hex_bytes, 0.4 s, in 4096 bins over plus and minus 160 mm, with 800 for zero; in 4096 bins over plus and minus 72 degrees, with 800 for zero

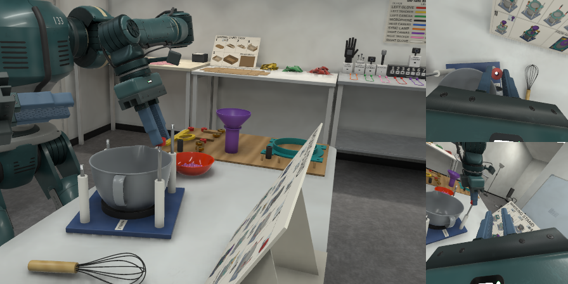R -216 132 579, 79 1 61, 44 -71 -55, 20. L -96 227 763, 39 91 -12, -30 0 -95, 22. Base. Camera 439, 1 29 96, 100 -4 0

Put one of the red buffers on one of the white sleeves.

800800800800800800D217D6800861800800800FEF800800800
